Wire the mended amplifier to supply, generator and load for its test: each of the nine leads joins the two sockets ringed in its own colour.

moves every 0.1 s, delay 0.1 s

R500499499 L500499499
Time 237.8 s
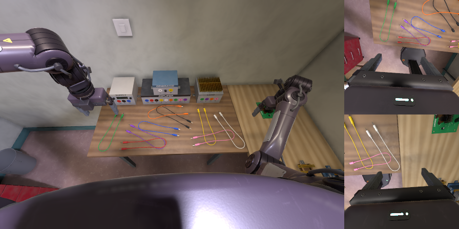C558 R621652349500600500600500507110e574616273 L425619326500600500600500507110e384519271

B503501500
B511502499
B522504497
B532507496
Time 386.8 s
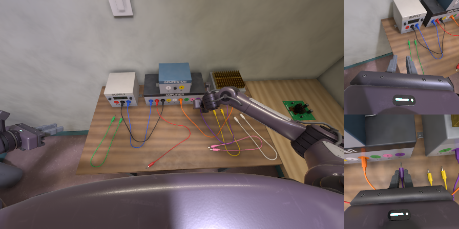C558 R538661369497587550600500506012e602591286 L381624313526570567593500465024e377531205

hold
R500499504
R500499509
R500499510
R500499509
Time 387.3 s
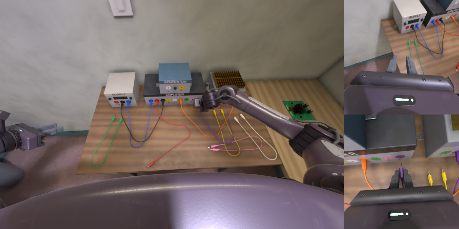C558 R538661371497587550600500506012e600591287 L381624313526570567594500465024e377531205

R501499508
R500499507
R500499506
R500499505
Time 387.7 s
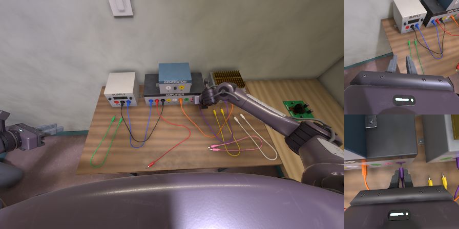C558 R538661375497587550600500506012e598591289 L381624313526570567593500465024e377531205

R501499503
R501499502
hold
hold
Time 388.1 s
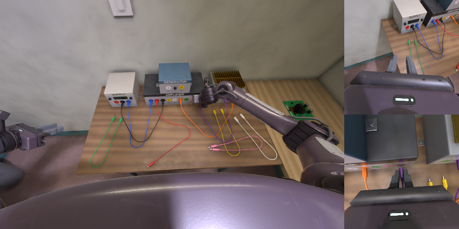C558 R537661376497587550600500506012e597591290 L381624313526570567593500465024e377531205

R501499503
R501498506501500500500
R501497508502500500500
R501497510
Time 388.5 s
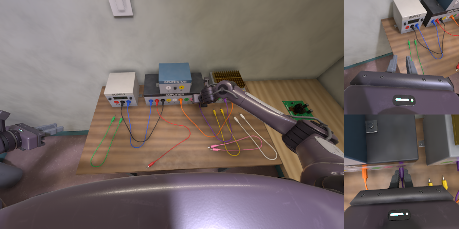C558 R537661377497587550600500507012e597591290 L381624313526570567593500465024e377531205

R501496512503501501500
R501495512
R501495512504501501500
R502495511
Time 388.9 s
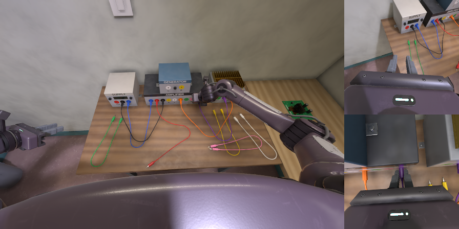C557 R537661380497587549600500507012e595592292 L381624313526570567593500465024e377531206

R501496508503501500500
R501498504501501500500
R501499500
R501500498501500501500
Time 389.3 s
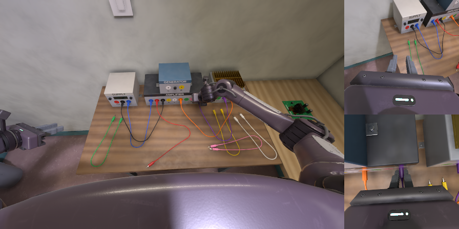C558 R537661379497587549600499507012e595592292 L381624313526570567593500465024e377531206

L501499498
hold
R501500498500500500500
hold
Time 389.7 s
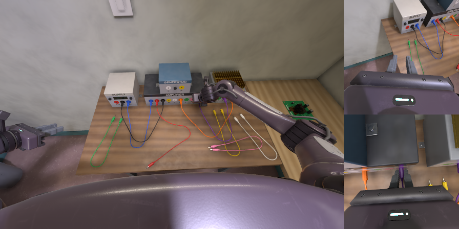C558 R537661378497587550600500507012e596592290 L381625313526570567594500465024e377531205

hold
R501500498500500500512
hold
hold
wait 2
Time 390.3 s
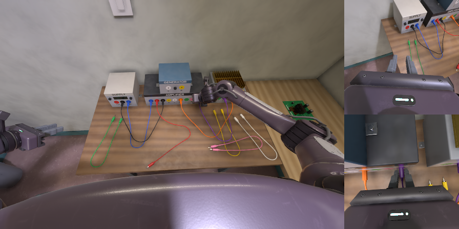C558 R537662378497587550600500507023e597592290 L381625312526570567593500465024e377531205

hold
R500498499 L500500499
R501490495e503496502 L493504497499499501500
R503481489 L485508494498496501500
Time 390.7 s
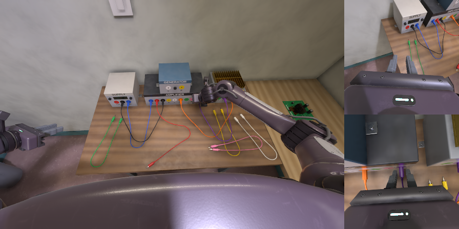C558 R537661377497587550600500507024e596592290 L381625312525570567594500465024e377531205

R509474481500499500500 L477513492496493501500
R516470475501497500500 L471516490495492502500
R526471473503495500500 L466520488494490502500
R534476472504494501500 L463522487494489502500
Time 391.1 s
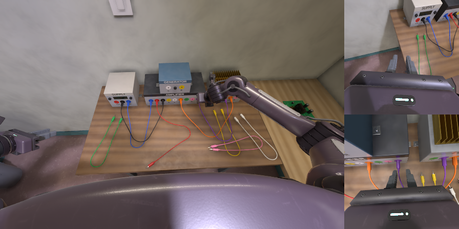C558 R542649369495586551600500510024e604588286 L369631309517575564597500475024e377531206

R540481472504492501500 L463521487494489502500
R542483473505492501500 L465520487494490501500
R542485473505492501500 L469518489494491501500
R541485473505492502500 L472516491495492501500
